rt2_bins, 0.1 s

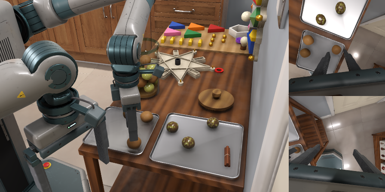R 605 -222 166, 0 0 -100, -27 -96 0, 128. L 583 41 75, 0 0 -100, 60 -80 0, 52. Base. Camera 925 -511 636, -39 73 -56, 90 44 -5

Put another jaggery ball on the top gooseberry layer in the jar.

0 128 128 128 128 128 128 0 128 128 118 128 128 126 152 128 128 128
